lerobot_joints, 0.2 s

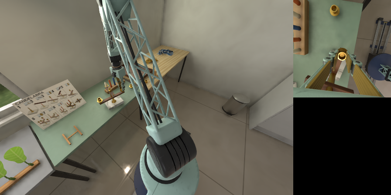R joints 26 45 104 0 31 64, 726 -333 910, 0 0 -100, -100 -1 0, 28. Torso joints 172. Base. Camera 28 146 1602, 42 -55 -73, -80 -60 0
{"j1.pos": 25.6, "j2.pos": 45.0, "j3.pos": 104.0, "j4.pos": 0.3, "j5.pos": 31.1, "j6.pos": 63.8, "grip.pos": 16, "t1.pos": 172.1, "forward.pos": 0.0, "left.pos": 0.0, "turn_left.pos": 0.0}

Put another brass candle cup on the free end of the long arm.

{"j1.pos": 25.6, "j2.pos": 45.1, "j3.pos": 104.1, "j4.pos": 0.2, "j5.pos": 30.8, "j6.pos": 63.9, "grip.pos": 32, "t1.pos": 172.0, "forward.pos": 0.0, "left.pos": 0.1, "turn_left.pos": 0.0}
